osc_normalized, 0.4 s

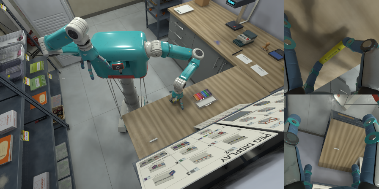R 353 -24 502, 0 0 -100, 0 100 0, 126, tips 0 -73 123, 72 0 123, 0 72 123, -72 0 123. L 258 445 29, 0 0 -100, 49 -87 1, 56, tips 0 35 123, 88 0 115, 0 -35 123, -88 0 115. Base. Camera 873 300 1027, -55 -11 -83, -7 99 -8

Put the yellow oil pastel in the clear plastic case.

[0.000, 0.000, 0.000, 0.000, 0.000, 0.000, -1.00, 0.000, 0.000, 0.000, 0.000, 0.000, 0.000, 0.000, 0.000, 0.000, 0.000, 0.000, 0.000, -0.041, 0.212, 0.154, -0.020, -0.010, 0.565, 0.34, 0.000, 0.000, 0.000, -0.007, 0.000, 0.002, 0.000, 0.000, 0.000, 0.038, 0.000, 0.019, 0.000, 0.000, 0.000]
